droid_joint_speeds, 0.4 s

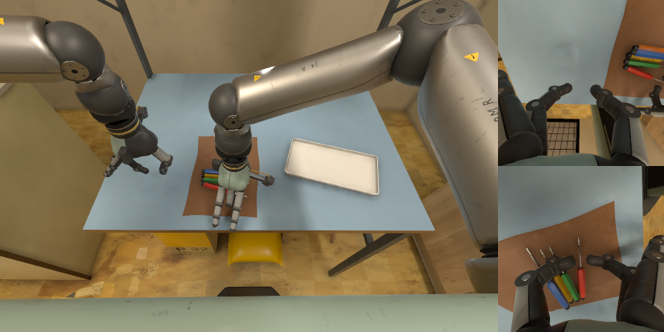R joints 100 5 -111 104 -67 7 25, 424 30 13, -3 0 -100, -95 30 3, 14, tips 0 -17 129, 23 101 131, 0 15 131, -23 102 129. L joints 121 47 -123 122 -71 13 -111, 450 242 101, 0 -1 -100, -4 -100 1, 28, tips 0 24 145, 23 -103 129, 0 -22 147, -23 -103 129. Torso joints 681. Base. Camera 127 1 577, 57 -1 -82, -1 -100 0

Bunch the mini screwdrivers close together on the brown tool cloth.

[-0.03, -0.01, -0.02, -0.02, 0.02, -0.03, -0.01, 0.89, 0.000, 0.000, 0.000, 0.000, 0.000, 0.000, 0.000, 0.000, 0.000, 0.000, 0.000, 0.000, 0.00, 0.00, 0.00, 0.00, 0.00, 0.00, 0.00, 0.77, 0.000, 0.000, 0.000, 0.000, 0.000, 0.000, 0.000, 0.000, 0.000, 0.000, 0.000, 0.000, 0.000, 0.000, 0.000, 0.000]
